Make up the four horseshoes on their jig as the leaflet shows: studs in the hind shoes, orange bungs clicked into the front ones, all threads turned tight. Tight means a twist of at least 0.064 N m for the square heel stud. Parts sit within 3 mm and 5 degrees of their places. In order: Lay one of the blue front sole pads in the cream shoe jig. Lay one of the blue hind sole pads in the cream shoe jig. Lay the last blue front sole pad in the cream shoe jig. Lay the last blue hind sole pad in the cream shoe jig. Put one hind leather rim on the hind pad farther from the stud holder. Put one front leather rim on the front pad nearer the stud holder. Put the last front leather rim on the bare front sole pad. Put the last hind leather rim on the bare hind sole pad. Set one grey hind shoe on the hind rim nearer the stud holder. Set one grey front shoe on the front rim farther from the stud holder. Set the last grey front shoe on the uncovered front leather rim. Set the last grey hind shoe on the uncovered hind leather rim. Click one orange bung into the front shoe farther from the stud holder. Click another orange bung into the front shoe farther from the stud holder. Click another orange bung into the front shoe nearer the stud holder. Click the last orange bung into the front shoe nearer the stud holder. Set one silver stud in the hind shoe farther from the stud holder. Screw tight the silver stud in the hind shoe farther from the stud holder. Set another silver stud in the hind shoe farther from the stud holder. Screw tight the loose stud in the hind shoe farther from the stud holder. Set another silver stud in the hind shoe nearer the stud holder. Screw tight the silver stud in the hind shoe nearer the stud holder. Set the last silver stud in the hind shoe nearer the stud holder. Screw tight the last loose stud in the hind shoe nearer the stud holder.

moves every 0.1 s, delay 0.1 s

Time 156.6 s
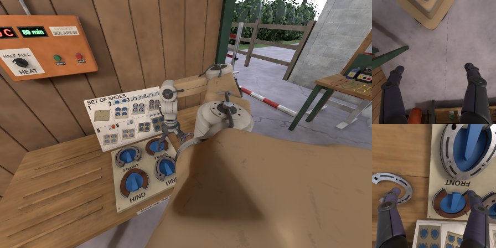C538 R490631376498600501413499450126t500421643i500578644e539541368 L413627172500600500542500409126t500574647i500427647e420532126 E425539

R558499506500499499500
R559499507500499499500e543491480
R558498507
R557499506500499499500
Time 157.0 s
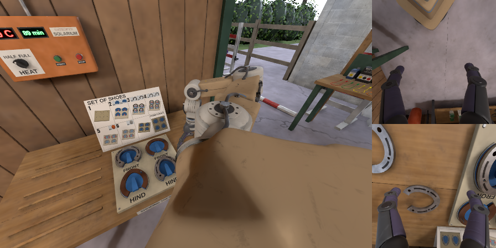C538 R515632380499600501414500449126t500421643i500578644e559539359 L413628172500600500542500409126t500574647i500427647e420533126 E425539

R558499506
R557498507500499500500
R553498506500498500500e521494479
R544499504e516498483
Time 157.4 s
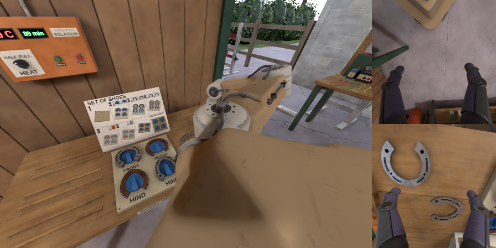C538 R537632383499600500415499447126t500421643i500578644e569536351 L413628172500600500542500409126t500574647i500427647e420533126 E425539

R534500503
R529503503500500499500
R524506502
R517509501
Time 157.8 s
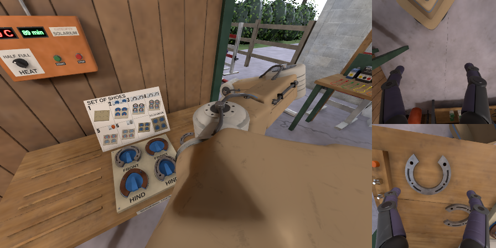C538 R552633385500600500416500446126t500421643i500578644e574534345 L412627172500600500542500409126t500574647i500427647e420533126 E425539

R509510500
R504506499
hold
hold
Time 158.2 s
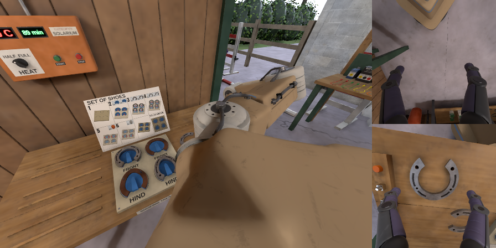C538 R555636385500600500416500446126t500421643i500578644e574536345 L413627172500600500542500409126t500574647i500427647e420533126 E425539

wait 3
R500499499
R499499500
hold
hold
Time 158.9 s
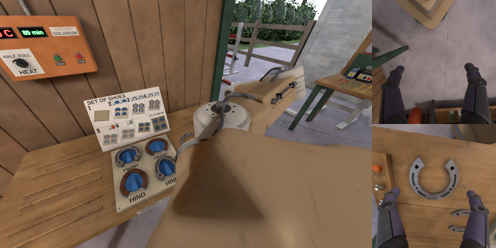C538 R554636385500600500416500446126t500421643i500578644e574536345 L412627172500600500542500409126t500574647i500427647e420533126 E425539

hold
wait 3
R501503498
R502508498500499500500
R502512498
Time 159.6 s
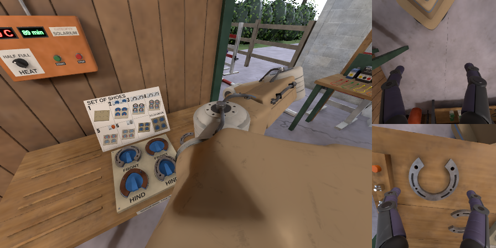C538 R555638385500600500416500446126t500421643i500578644e574537346 L413627172500600500542500409126t500574647i500427647e420533126 E425539

R501515498
R501515498
R501513499
R501510499500500501500
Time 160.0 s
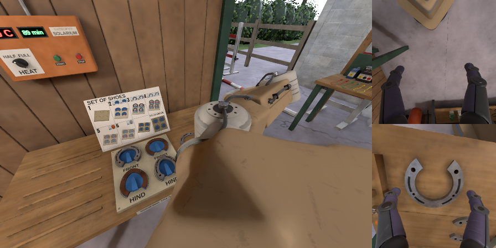C538 R555645385500600500416500446126t500421643i500578644e573541347 L413627172500600500542500409126t500574647i500427647e420533126 E425539

R501506499
R500502499
R500500499
hold
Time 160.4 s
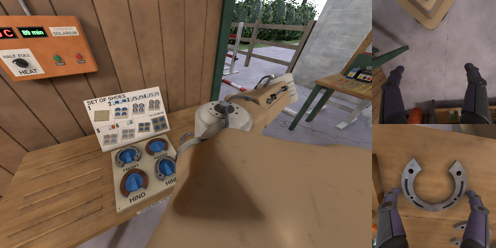C538 R555648385499600500416499446126t500421643i500578644e572542347 L413627172500600500542500409126t500574647i500427647e420533126 E425539

hold
R501498499t500506502i500494502
hold
Rt500505502
Ri500493501
